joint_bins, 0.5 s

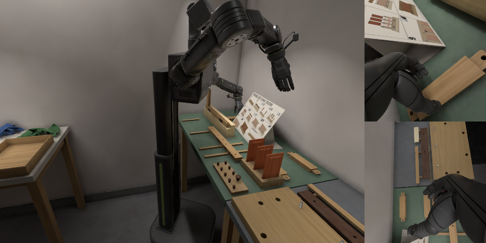R joints 134 38 -112 118 -82 70 -3, 491 -69 482, 44 65 -62, 17 -74 -65, 63, tips 13 1 104, 18 77 106, 3 77 106, -10 77 102, -23 78 90. L joints -21 64 10 55 -78 70 74, 258 623 53, -11 19 -98, -52 82 22, 53, tips 13 -7 105, 18 -72 105, 3 -73 105, -11 -72 102, -23 -75 92. Torso joints 925. Base. Camera 342 -972 640, -31 86 -39, 94 34 0

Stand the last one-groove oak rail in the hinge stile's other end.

128 128 128 128 128 128 128 199 128 128 128 128 128 128 128 128 128 128 128 128 128 128 128 165 117 105 91 119 131 107 168 128 128 128 128 128 128 128 128 128 128 128 128 128 128 128 128 128 128 128
